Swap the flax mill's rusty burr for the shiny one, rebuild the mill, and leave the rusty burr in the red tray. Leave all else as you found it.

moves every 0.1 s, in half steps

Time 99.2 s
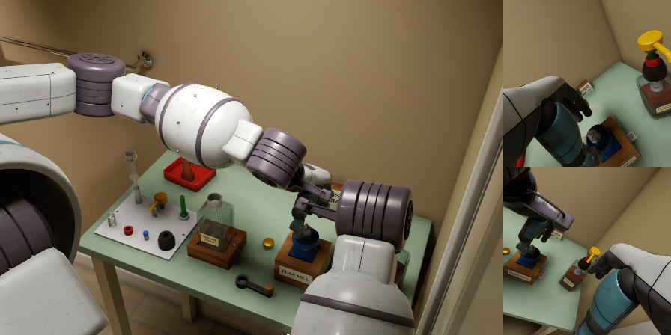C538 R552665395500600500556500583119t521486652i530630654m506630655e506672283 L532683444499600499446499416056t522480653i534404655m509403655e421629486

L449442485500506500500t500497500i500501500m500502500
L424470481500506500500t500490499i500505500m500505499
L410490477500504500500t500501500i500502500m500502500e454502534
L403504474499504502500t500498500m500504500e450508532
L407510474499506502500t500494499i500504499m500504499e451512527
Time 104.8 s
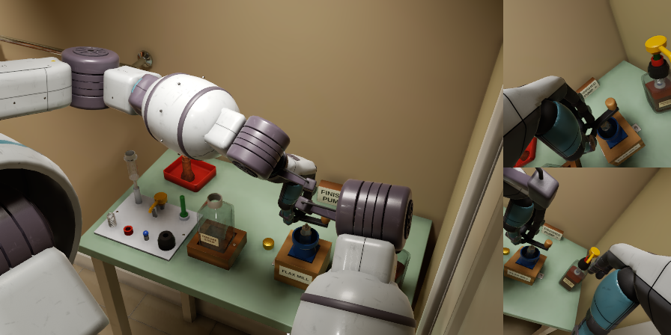C538 R552665395500600500556500583119t521486652i530630654m506630655e506672283 L526678443499600499449499414019t522461653i533421654m509422654e417627489

L558532519
L533538511502498496500
L510536503
L498524499
hold
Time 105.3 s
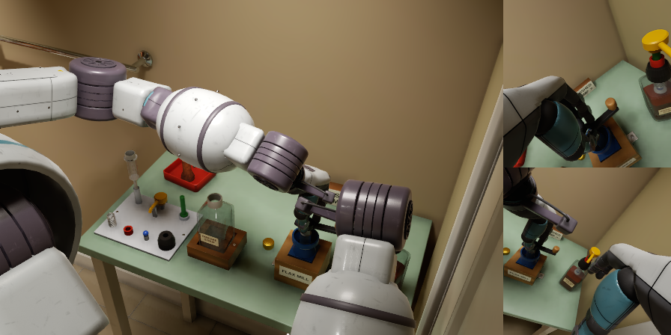C538 R552665395500600500556500583119t521486652i530630654m506630655e506672283 L532686445500600500451500413019t522461653i533421654m509422654e421631485

hold
hold
hold
hold
L500502500
L501506498
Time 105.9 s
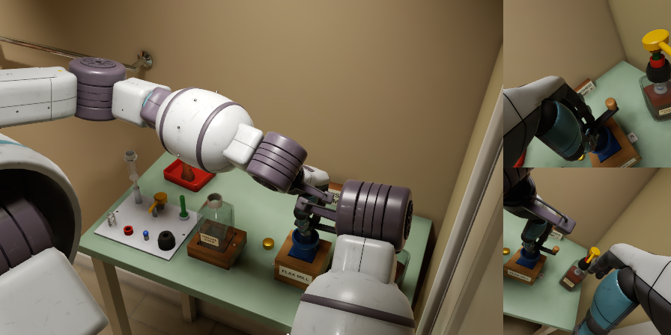C538 R552665395500600500556500583119t521486652i530630654m506630655e506672283 L532686445500600500451500413019t522461653i533421654m509422654e421631485

L501510498500498500500
L500510500
L500510500e500498500
L500510500
L502510501
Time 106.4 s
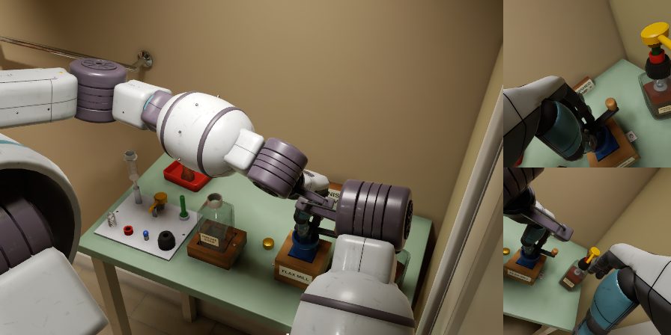C538 R552665395500600500556500583119t521486652i530630654m506630655e506672283 L532689444500600500451500413019t522461653i533421654m509422654e421631484

L502512501
L502508501
hold
L502504501
hold
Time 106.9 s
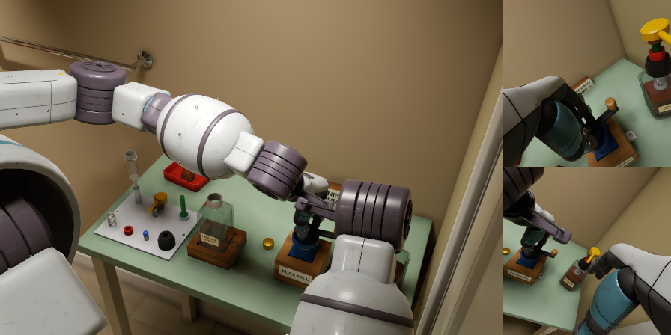C538 R552665395500600500556500583119t521486652i530630654m506630655e506672283 L532690444500600500451500413019t521461653i533421654m509422654e421632484

hold
L500502500
L498500499t501483495i499509497m500507497
Lt500494499i500503499m500503499
Lt500501500i500499500m500499500
hold
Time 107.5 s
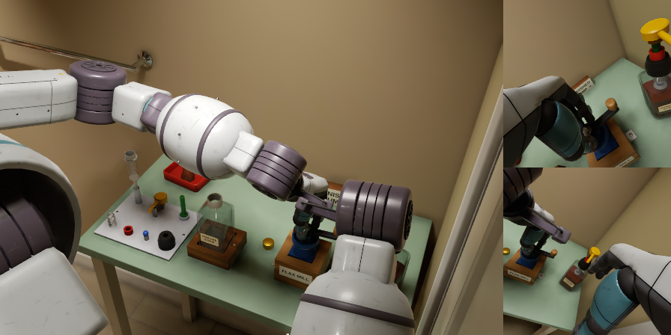C538 R552665395500600500556500583119t521486652i530630654m506630655e506672283 L532690444500600500451500413022t521463653i534420654m509421654e421632484

Lt500500499m500499500
Lt500500499i500499500m500499500
Lt500502500i500497500m500497500
Lt500507500i500493500m500493500
Lt500507501i500494500m500493500
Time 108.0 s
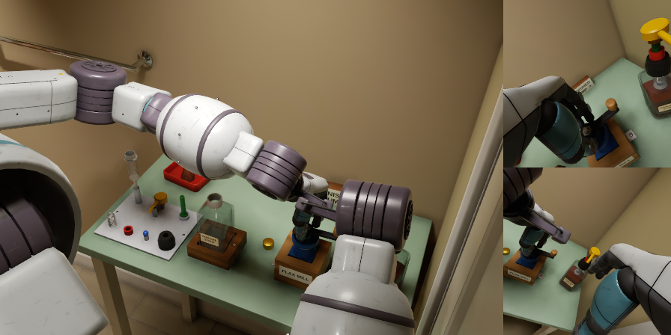C538 R552665395500600500556500583119t521486652i530630654m506630655e506672283 L532690444500600500451500413032t521467653i534415655m509415654e421633484

Li500498500m500496500
L500496500i499500500
L500482500t500504500i500497500m500497500
L499462502t500501500i500499500m500499500
L495438504t500502500i500498500m500498500e500466512
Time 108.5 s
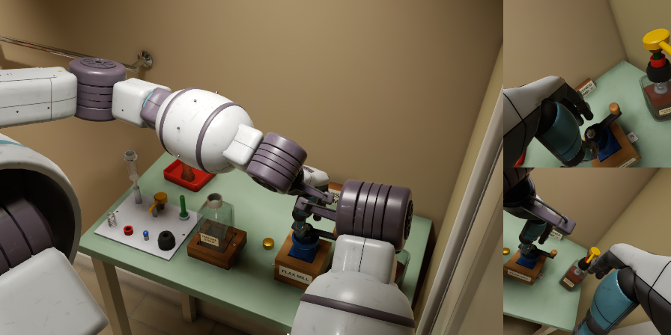C538 R552665395500600500556500583119t521486652i530630654m506630655e506672283 L532684445500600500451500413040t521472653i534412655m509411654e421631485

L487428511i500499500e493458521
L465446533500502500500
L441478557
L430506569e424504554
L432526565e424508547
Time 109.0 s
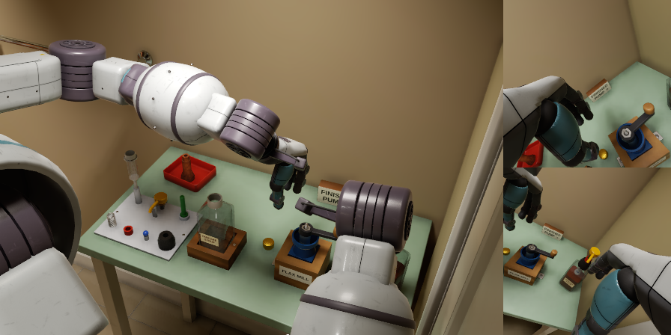C538 R552665395500600500556500583119t521486652i530630654m506630655e506672283 L519677457501600500450500413042t521473653i533411655m509411654e410626495

L448556549e437522531
L467578530e454536513
L483594514e473546499
L495596504502502501500e487544491
L500596500e493544487
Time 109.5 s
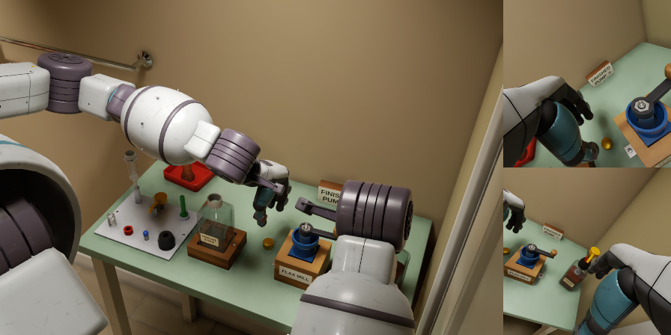C538 R552665395500600500556500583119t521486652i530630654m506630655e506672283 L513699463500600500450500414042t521473653i533411655m509411654e399635498

L498586499e494540485
L498566499e495532488
L501546498e496522491
L500524500
hold
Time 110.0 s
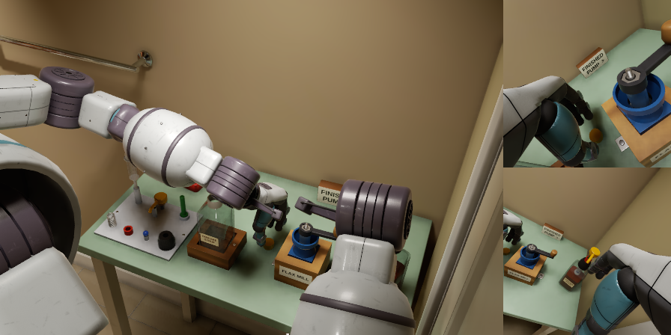C538 R552665395500600500556500583119t521486652i530630654m506630655e506672283 L513712463500600500450500414042t521473653i533411655m509411654e398642496

L500500500
hold
hold
hold
L502518501t501496500i500503500m500503500
L504536502t501497500i500501500m500501500
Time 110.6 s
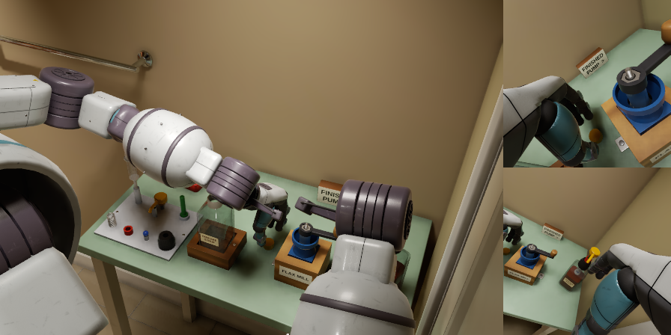C538 R552665395500600500556500583119t521486652i530630654m506630655e506672283 L513714463500600500450500414041t521472653i533411655m509411654e398643495

L502546501t501489498i500505499m500504499
L502538501t500499500i500502500m500502500e499514493
L500522500t500496499i500503500m500502500
L500506500t501490498i499505499m500505499
Lt500501500i500499500m500499500
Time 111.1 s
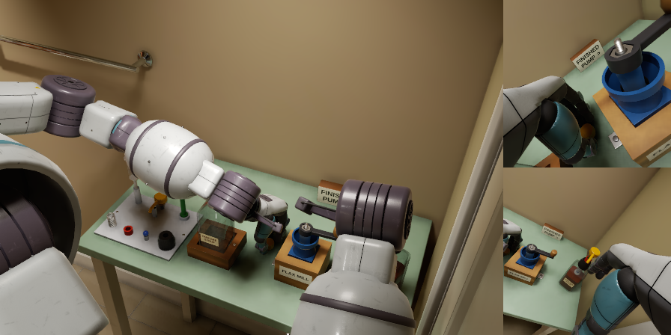C538 R552665395500600500556500583119t521486652i530630654m506630655e506672283 L513722463500600500450500414028t522464652i533416654m509415654e398647493

Li500500501m500500501
Lt499507502i501502501m500502501
Li500508500m500507500
Li500506500
Li500506500m500505500
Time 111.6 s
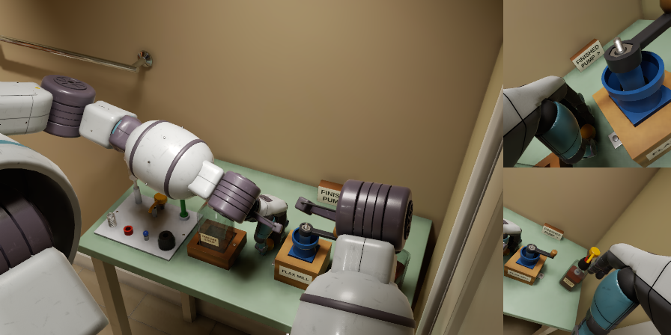C538 R552665395500600500556500583119t521486652i530630654m506630655e506672283 L513722463500600500450500414027t521468653i533422655m509420654e398647493

L500500500m500504500
Lt500495499i500502499m500501500
Lt501484497i499506498m500505498
Lt500498500i500501500m500501500
Lt501496499i500502499m500503499
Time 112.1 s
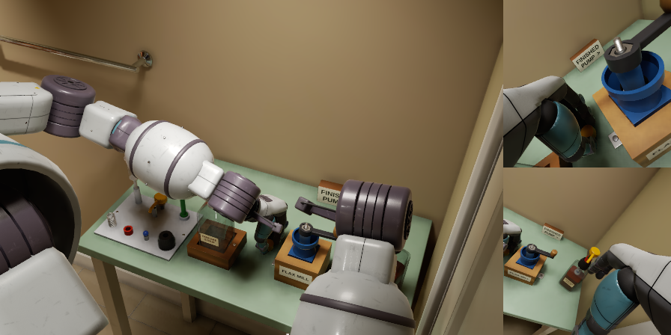C538 R552665395500600500556500583119t521486652i530630654m506630655e506672283 L513722463500600500450500414020t521464653i534425654m509423654e398647493

Lt501487497i499507498m499507498
Lt502476492i498511496m499511495
Lt502476492i498512496m499511495
Lt502475492i498513496m500512495
Lt502477493
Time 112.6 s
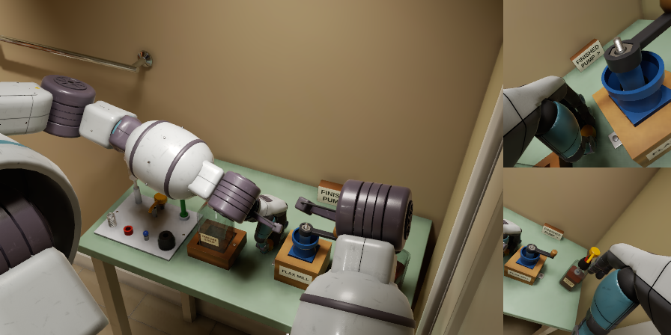C538 R552665395500600500556500583119t521486652i530630654m506630655e506672283 L513722463500600500450500414017t521463653i534426654m509424654e398647493

hold
Lm499512495
L500498500
L500482500t502478493i498511496m499511495
L500460500t502479494m499511496
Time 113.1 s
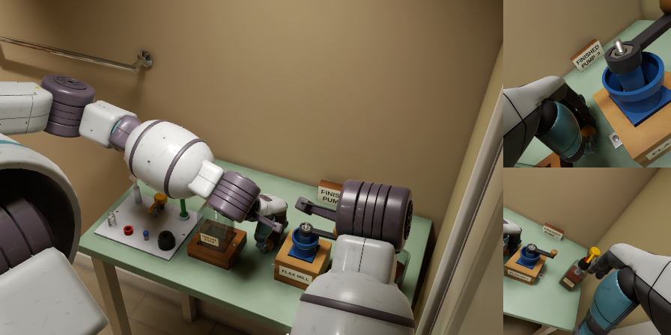C538 R552665395500600500556500583119t521486652i530630654m506630655e506672283 L513720463500600500450500414017t521463653i534426654m509425654e398646494

L502434501500502500500m499510496e500468516
L502416501e502456522
L499406502499504502500t502480494i497510497e501450523
L499404502499506502500e500450521
L503400499500506500500e502448517
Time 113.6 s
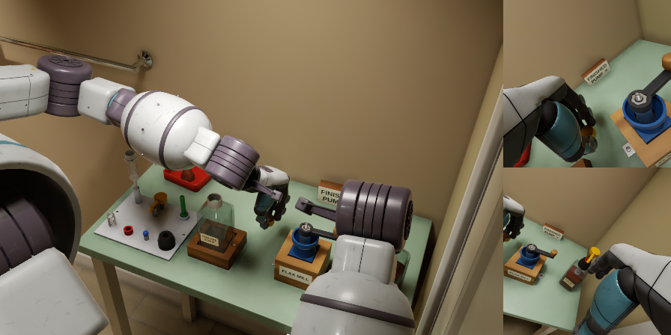C538 R552665395500600500556500583119t521486652i530630654m506630655e506672283 L513698463500600500447500415017t521463653i533426655m508425654e398635499

L507402495500506500500e508450514
L521410479499506502500t502481494e526456503
L538422464499506502500m500509496e545462488
L554446448500508500500e561472472
L564474437500506500500e570486461
